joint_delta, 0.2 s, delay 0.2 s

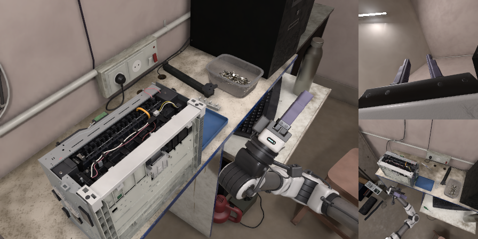R joints 28 67 -53 112 -101 -96 -66, 624 -36 1117, -22 -69 69, 20 -72 -67, 40. Torso joints 375. Camera 543 493 1521, 44 -57 -70, -80 -60 -1

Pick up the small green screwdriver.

R357403692451509460302500
